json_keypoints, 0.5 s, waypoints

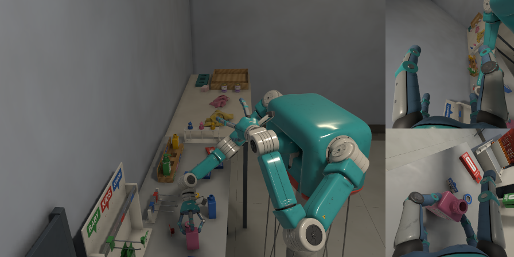R 524 -2 906, 11 74 -67, 99 -14 0, 45, tips 0 -28 121, 81 0 120, 0 30 122, -85 0 118. L 347 69 1419, 3 -100 -7, -97 -1 -22, 126, tips 0 73 123, 73 0 123, 0 -73 123, -73 0 123. Base. Camera 756 1182 1956, -19 -88 -43, -97 24 -5
{"right": {"points": [510.7, -90.7, 985.8, 491.8, 2.2, 905.6, 555.6, -7.1, 905.6], "thumb": [0.0, -27.7, 120.9], "index": [80.8, 0.0, 120.1], "middle": [0.0, 30.2, 122.0], "ring": [-84.7, 0.0, 117.7]}, "left": {"points": [344.2, 188.7, 1427.8, 276.1, 68.3, 1403.1, 418.5, 69.8, 1435.8], "thumb": [0.0, 72.7, 123.1], "index": [72.8, 0.0, 123.1], "middle": [0.0, -72.8, 123.1], "ring": [-72.8, 0.0, 123.1]}, "base": [0.0, 0.0, 0.000]}

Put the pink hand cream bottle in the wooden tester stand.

{"right": {"points": [479.7, -120.7, 1093.6, 481.7, -27.6, 1013.9, 529.2, -41.8, 1013.9], "thumb": [0.0, 10.3, 93.9], "index": [84.8, 0.0, 117.3], "middle": [0.0, -21.3, 76.0], "ring": [-85.0, 0.0, 117.9]}, "left": {"points": [344.0, 188.7, 1427.9, 276.0, 68.3, 1403.1, 418.3, 69.7, 1435.9]}}
